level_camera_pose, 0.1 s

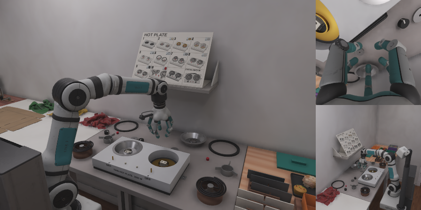R 15 497 991, 5 99 12, 45 -13 88, 59, tips 0 -38 147, 36 -12 147, 22 30 146, -22 30 146, -36 -11 146. Base. Camera 609, 0 33 94, 100 1 0
R504624498505599512545487588059t500500500i500500500m500500500r500500500l500500500 B500500500

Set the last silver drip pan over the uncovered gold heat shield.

R518625503511597522544475586059m500501500r500501500l499500500
